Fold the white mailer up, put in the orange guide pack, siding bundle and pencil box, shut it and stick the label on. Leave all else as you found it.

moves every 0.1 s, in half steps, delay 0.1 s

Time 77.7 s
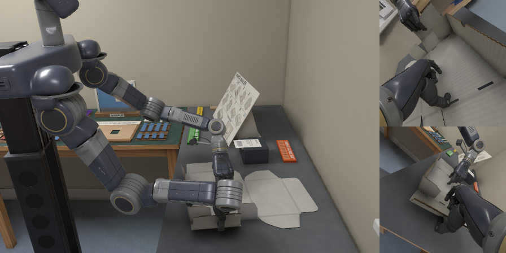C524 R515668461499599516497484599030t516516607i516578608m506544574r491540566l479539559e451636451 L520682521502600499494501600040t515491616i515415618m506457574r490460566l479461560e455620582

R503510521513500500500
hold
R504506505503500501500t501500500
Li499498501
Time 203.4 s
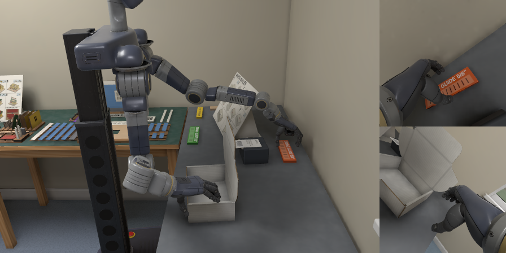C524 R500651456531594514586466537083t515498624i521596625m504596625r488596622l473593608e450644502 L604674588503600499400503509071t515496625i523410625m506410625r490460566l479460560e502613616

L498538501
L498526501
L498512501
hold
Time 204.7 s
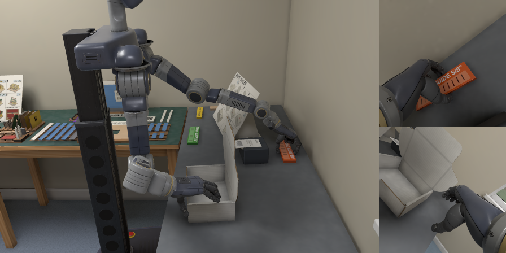C524 R500651456531594514586466537083t515498624i521596625m504596625r488596622l473593608e450644502 L604681588503600499400504509057t515493624i523422625m506420625r490460566l479460560e504611613

Lt500494500i500504500m500505500
Lt500499500i500499500m500505500
Lt500496500i500501500m500501500
Lt501489500i500504500m500503499r500500498l500500498
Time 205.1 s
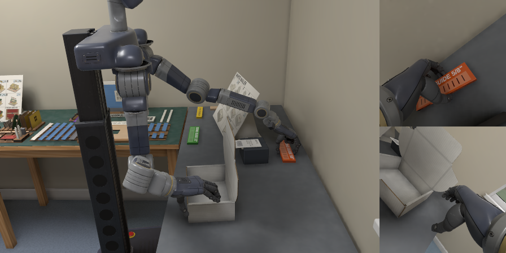C524 R500651456531594514586466537083t515498624i521596625m504596625r488596622l473593608e450644502 L604681588504600499400504509054t515493624i524424625m506424625r490460566l479460560e504611613

Lt501482499i499508499m500506498r500500497
Lt501480498i499508499m500507498r500500497l501500497
Lt501479498i499509499m500508498r500500497
Lm500509498r500500497l501499498
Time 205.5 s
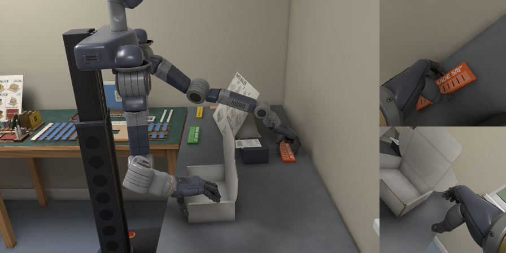C524 R500651456531594514586466537083t515498624i521596625m504596625r488596622l473593608e450644502 L604680588504600499400504509051t515491624i523425625m506425625r490460564l479460557e504611613

Lr500500497l500500498
Lr500500497l500500498
hold
L497498504r500499497l500499498
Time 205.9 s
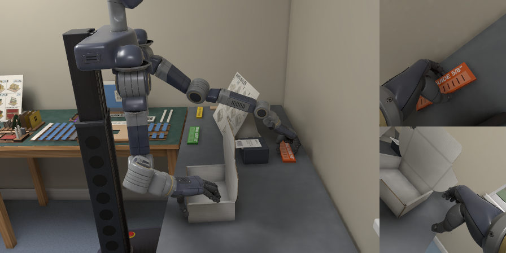C524 R500651456531594514586466537083t515498624i521596625m504596625r488596622l473593608e450644502 L604680588504600499400504509050t515490624i523425626m506425625r490460560l479460554e504611613

L497476499
L496446491
L493418470i499510498r500499499l500499498e499504516
L486402451
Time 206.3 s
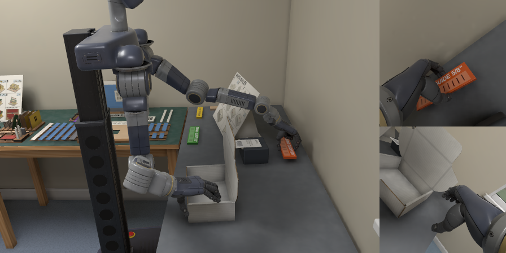C524 R500651456531594514586466537083t515498624i521596625m504596625r488596622l473593608e450644502 L604670585504600499400504509050t515490624i523425626m506425625r490459557l478459552e503613616

L470402437
L450416433r499499499
L421446451
L395472475
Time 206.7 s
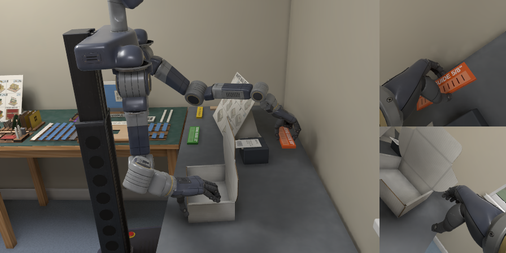C524 R500651456531594514586466537083t515498624i521596625m504596625r488596622l473593608e450644502 L593653571504600499400504509050t515490624i523425625m506425625r490458556l478458551e499617616

L380488490
L376494495
L373498498501500502500e432554521
L375498502e429548518
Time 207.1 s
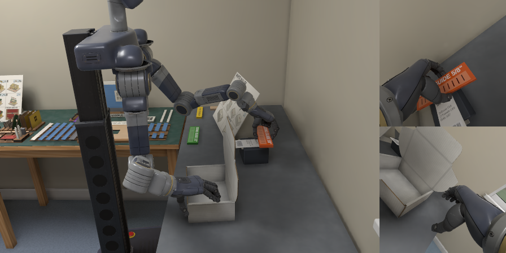C524 R500651456531594514586466537083t515498624i521596625m504596625r488596622l473593608e450644502 L567651569505600499400505508050t515490624i523425625m506425625r490458556l478458551e484631621

L378500518e418546514
L383500538e405544514
L386500554e392542511
L390502561501498502500
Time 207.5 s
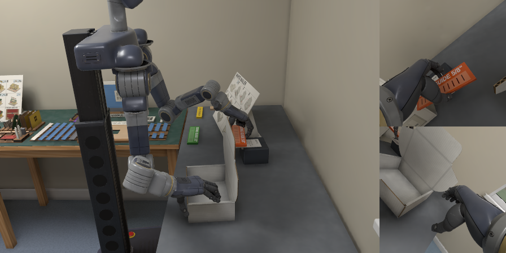C524 R500651456531594514586466537083t515498624i521596625m504596625r488596622l473593608e450644502 L541650576505600499400505508050t515490624i523425625m506425625r490458556l478458551e463641624

L387500547501496502500
L381500521502494504500
L392500478502492504500
L412500436502494504500
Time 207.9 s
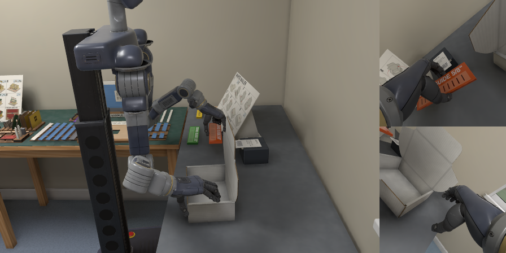C524 R500650456531594514586466537083t515498624i521596625m504596625r488596622l473593608e450644502 L517650579504600499400504503050t515490624i523425625m506425625r490458556l478458551e438645620

L441502404502494504500
L468502387
L485502379501496502500
L488502377501496502500
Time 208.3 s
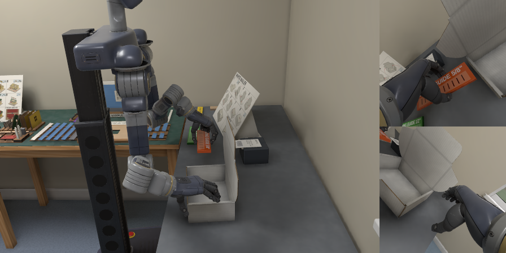C524 R500651456531594514586466537083t515498624i521596625m504596625r488596622l473593608e450644502 L508650556503600500400503500050t515490624i523425625m506425625r490458556l478458551e461642618

L490500376500496500500
L496500376498498501500
L506502378
L513504379498500501500
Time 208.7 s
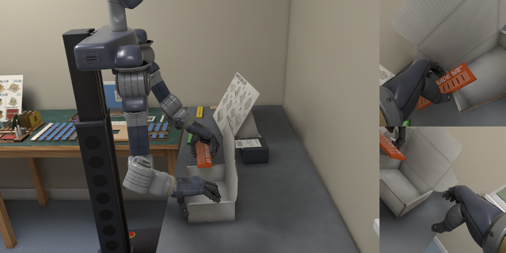C524 R500651456531594514586466537083t515498624i521596625m504596625r488596622l473593608e450644502 L508651528502600501400502497050t515490624i523425625m506425625r490458556l478458551e478632599

L516518384e524448411
L515536391e510452422
L511568422
L506598457
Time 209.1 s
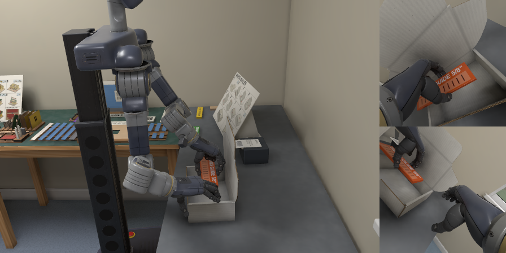C524 R500651456531594514586466537083t515498624i521596625m504596625r488596622l473593608e450644502 L511659505502600501400502497050t515490624i523425625m506425625r490458556l478458551e480623581

L503600483
L501582497
L499560503
L499542503t501483498i500508498m500507498r500499500
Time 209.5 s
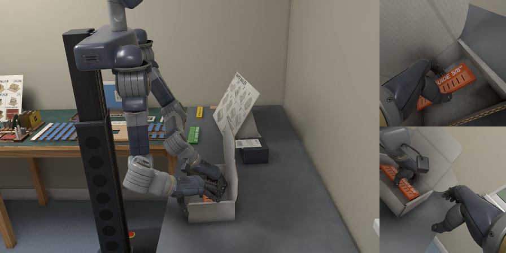C524 R500651456531594514586466537083t515498624i521596625m504596625r488596622l473593608e450644502 L512677502502600501400502497050t515490624i523425625m506425625r490458556l478458551e477624580

L499522503t501493500i500503500m500503500
Lt500501500i500499500m500499500r500501500
Lt500502500i499498500m500498500r500501500
L499502503t500502500i500497500m500497500
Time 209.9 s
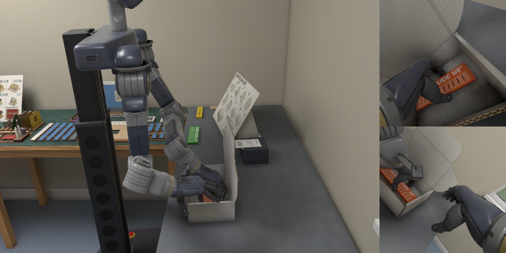C524 R500651456531594514586466537083t515498624i521596625m504596625r488596622l473593608e450644502 L512680502502600500400502498054t515493624i524423625m506423625r490458556l478458551e476625580

Lt500503500i500496500m500496500
Lt500506500i500490500m500490500r500500503l500501503
Lr500501504
Lt500505500r500503504l501502506
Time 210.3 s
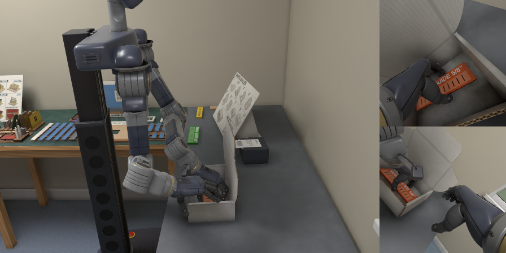C524 R500651456531594514586466537083t515498624i521596625m504596625r488596622l473593608e450644502 L512680502502600500400502497068t515497624i523414626m506414625r490459559l478459553e476625580

Lr500501505
Lt500499500m500500499r500500506l501501505
Lt501491500i500504500m500504499r500499503l500500502
Lt501484500i500507500m500507499r500499498l500499498
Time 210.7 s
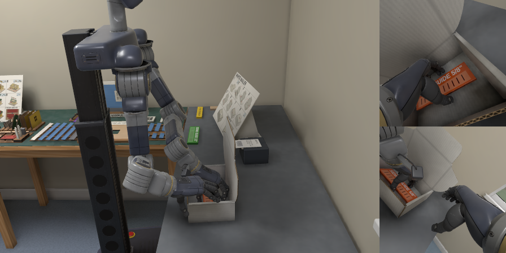C524 R500651456531594514586466537083t515498624i521596625m504596625r488596622l473593608e450644502 L512680502502600500400502498068t515497624i523414625m506414625r490460565l479461559e476625580

Lt501480500i500508500m500507500r500500497l501500497
Lt500501500i500496500m500496501r500500502l500500501
Lt500507500m500493501r500500502l500501503
Lt500508499i500494499m500494500r500500502l500500502
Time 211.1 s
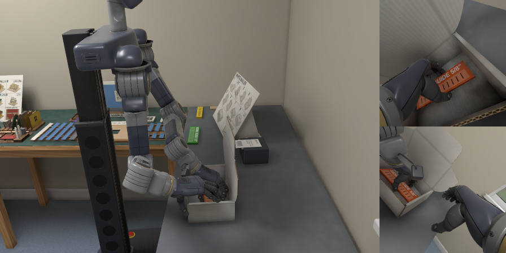C524 R500651456531594514586466537083t515498624i521596625m504596625r488596622l473593608e450644502 L512680502502600500400502498060t515489625i523414626m506414625r490460565l479461559e476625580

Lt499507499i500498500m500498500r500500501
Lt499505499
L496498502r500500501
L495476503t500502500
